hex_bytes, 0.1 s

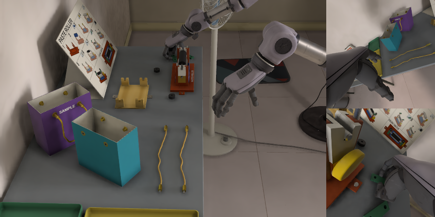R 15 1044 1896, -1 100 1, -100 -1 1, 6, tips 15 31 107, 22 60 109, 5 44 71, -11 40 63, -27 38 57. L 182 754 1089, 0 100 0, 98 0 19, 96, tips 15 12 123, 26 -105 124, 5 -106 125, -16 -106 122, -40 -102 103. Base. Camera 1041, -2 57 82, 100 3 0

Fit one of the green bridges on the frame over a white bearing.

800800800800800800FFF8008008007FF7F77F28008008008008008007FF8007EB800800800800800800000800800800800800800800800800800800800800800800800800800
